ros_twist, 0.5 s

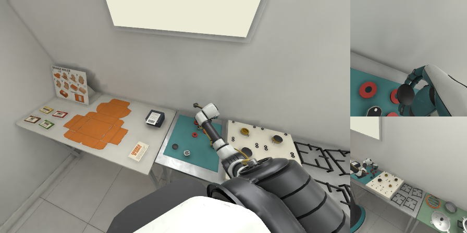R 454 -502 87, 0 0 -100, 49 -87 0, 44, tips 15 17 124, 24 75 125, 6 76 125, -10 41 57, -22 41 52. Base. Head -26 49. Camera 61 -39 760, 59 -28 -75, -44 -90 0

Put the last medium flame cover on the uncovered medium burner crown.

twist: {linear: {x: -0.210, y: -0.190, z: 0.039}, angular: {x: 0.00, y: 0.01, z: -1.39}}
gripper: {position: 0.029}
thumb: {thumb_x: 0.000, thumb_y: 0.000, thumb_z: 0.000}
index: {index_x: 0.000, index_y: 0.000, index_z: 0.000}
middle: {middle_x: 0.000, middle_y: 0.000, middle_z: 0.000}
ring: {ring_x: 0.000, ring_y: 0.003, ring_z: -0.002}
little: {little_x: -0.002, little_y: 0.003, little_z: -0.003}
cmd_vel: {linear: {x: 0.000, y: 0.000}, angular: {z: 0.000}}
head: {pan: 0.00, tilt: 0.00}
